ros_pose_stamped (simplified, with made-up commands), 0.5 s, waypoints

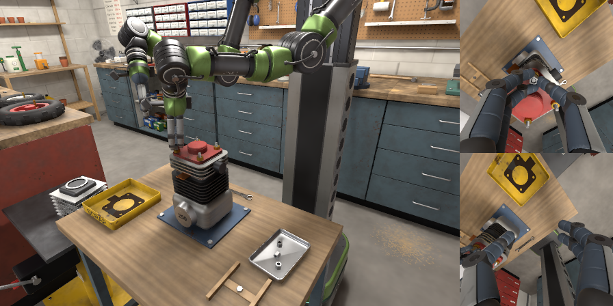R 535 -334 310, 0 0 -100, -59 -81 0, 70, tips 0 -45 145, 12 43 147, -12 43 146. L 582 -145 254, 6 -6 -100, -71 -71 0, 0, tips 0 8 145, 12 -11 147, -12 -3 144. Base. Camera 1027 395 549, -71 -56 -44, -61 79 -4
right_pose: {position: {x: 0.5349, y: -0.3343, z: 0.3097}, orientation: {x: -0.950, y: 0.312, z: -0.001, w: 0.000}}
right_gripper: {position: 0.0702}
right_thumb: {thumb_x: 0.0000, thumb_y: -0.0447, thumb_z: 0.1453}
right_index: {index_x: 0.0115, index_y: 0.0428, index_z: 0.1468}
right_middle: {middle_x: -0.0115, middle_y: 0.0426, middle_z: 0.1465}
left_pose: {position: {x: 0.5824, y: -0.1451, z: 0.2542}, orientation: {x: 0.923, y: -0.382, z: 0.040, w: 0.016}}
left_gripper: {position: 0.0000}
left_thumb: {thumb_x: 0.0000, thumb_y: 0.0084, thumb_z: 0.1445}
left_index: {index_x: 0.0115, index_y: -0.0112, index_z: 0.1471}
left_middle: {middle_x: -0.0115, middle_y: -0.0026, middle_z: 0.1445}
base: {forward: 0.0000, left: 0.0000, turn_left: 0.000}

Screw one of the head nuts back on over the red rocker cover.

right_pose: {position: {x: 0.5349, y: -0.3346, z: 0.3097}, orientation: {x: -0.950, y: 0.312, z: -0.001, w: 0.001}}
right_gripper: {position: 0.0704}
right_thumb: {thumb_x: 0.0000, thumb_y: -0.0448, thumb_z: 0.1453}
right_index: {index_x: 0.0115, index_y: 0.0431, index_z: 0.1469}
right_middle: {middle_x: -0.0115, middle_y: 0.0429, middle_z: 0.1465}
left_pose: {position: {x: 0.5835, y: -0.1461, z: 0.2543}, orientation: {x: 0.945, y: -0.325, z: 0.032, w: 0.011}}
left_gripper: {position: 0.0134}
left_thumb: {thumb_x: 0.0000, thumb_y: 0.0170, thumb_z: 0.1454}
left_index: {index_x: 0.0115, index_y: -0.0164, index_z: 0.1465}
left_middle: {middle_x: -0.0115, middle_y: -0.0159, middle_z: 0.1464}
base: {forward: 0.0002, left: -0.0002, turn_left: 0.000}
